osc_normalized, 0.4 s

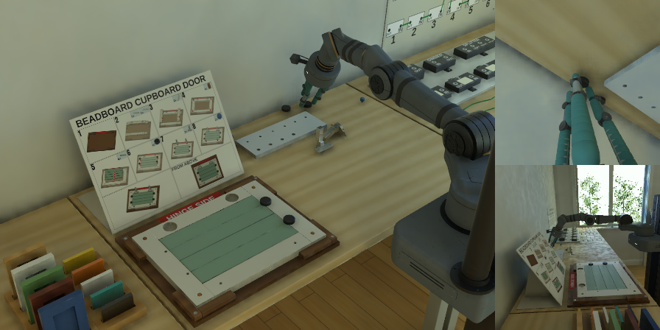R 838 -206 811, 48 -13 -87, -84 23 -50, 36. Base. Camera -551 1122 1906, 64 -50 -58, -62 -79 0

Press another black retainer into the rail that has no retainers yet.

[-0.009, 0.012, 0.091, 0.000, -0.001, 0.007, 0.52, 0.000, 0.000, 0.000]
